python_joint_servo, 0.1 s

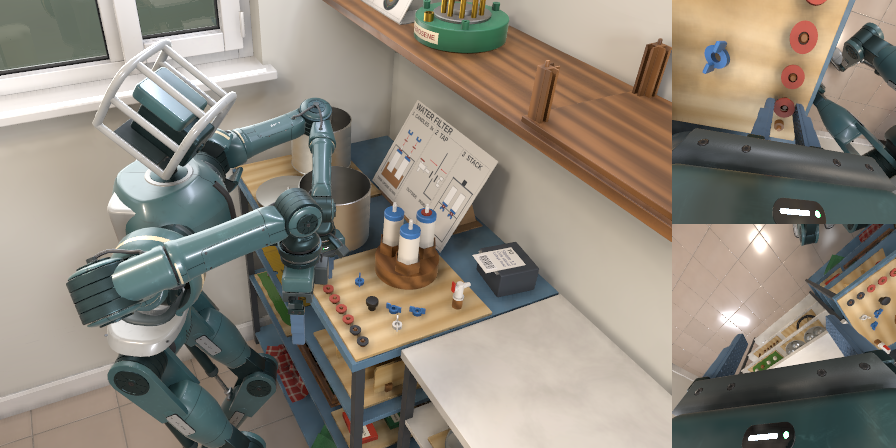R joints -5 127 29 106 -48 97 -149, 347 -333 350, 0 0 -100, 0 100 0, 110. L joints 100 38 -116 125 -95 70 24, 341 128 36, 0 0 -100, -88 -47 0, 27. Torso joints 380. Base. Camera 452 -1111 1108, -5 81 -59, 100 6 0
right.servo_j([-0.091, 2.210, 0.512, 1.859, -0.845, 1.701, -2.603])
right.gripper.move(0.110)
left.servo_j([1.741, 0.667, -2.017, 2.188, -1.662, 1.219, 0.427])
left.gripper.move(0.027)
torso.move(0.380)
base.move(0.000, 0.000, 0.000)

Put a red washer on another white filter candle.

left.servo_j([1.802, 0.708, -1.970, 2.165, -1.563, 1.272, 0.341])
left.gripper.move(0.017)
